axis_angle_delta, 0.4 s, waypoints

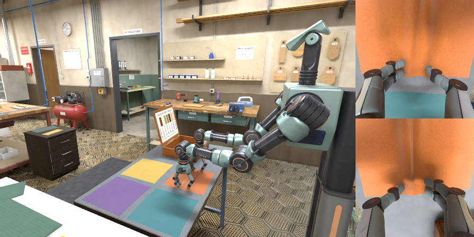R 579 -120 818, 2 7 -100, 100 -1 2, 41, tips 0 -30 146, 12 27 147, -12 28 147. L 586 94 817, 2 -8 -100, -100 1 -2, 41, tips 0 30 145, 12 -27 146, -12 -28 146. Base. Camera 191 1013 1458, 41 -88 -24, -91 -42 0

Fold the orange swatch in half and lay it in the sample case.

right position: -0.1 0.0 -0.7; rotation: 0.26 0.96 0.14 0.2; gripper: 0.9; thumb: 0.0 1.3 0.0; index: 0.0 -1.3 0.0; middle: 0.0 -0.1 0.0
left position: -0.1 0.1 -0.7; gripper: 1.1; thumb: 0.0 -1.6 0.0; index: 0.0 1.2 0.0; middle: 0.0 1.4 0.0
base: 0.0 0.0 0.0
